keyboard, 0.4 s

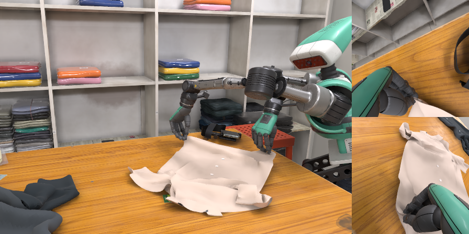R 359 436 1110, 17 98 12, -71 20 -68, 0, tips 15 40 125, 21 51 126, 4 49 126, -13 47 122, -28 49 109. L 46 448 1271, 17 89 -42, 65 -42 -63, 0, tips 13 -46 123, 22 -50 125, 4 -46 125, -12 -47 122, -27 -49 110. Camera 484, 0 27 96, 100 -1 0

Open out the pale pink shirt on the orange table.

R> d2 w1 k1 j1
